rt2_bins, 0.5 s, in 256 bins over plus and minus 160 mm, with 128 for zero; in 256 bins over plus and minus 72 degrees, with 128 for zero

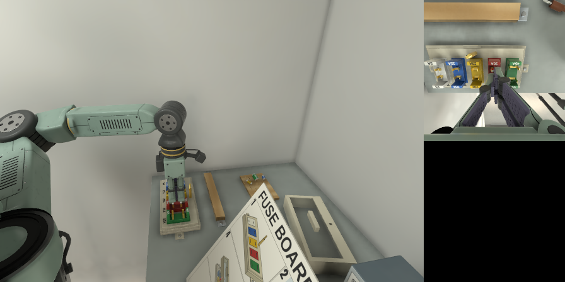R 560 139 73, 0 0 -100, -42 -91 0, 0. Base. Camera 336 -334 524, 53 71 -46, 81 -59 2

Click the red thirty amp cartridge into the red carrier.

0 128 128 117 128 128 128 255 128 128 128
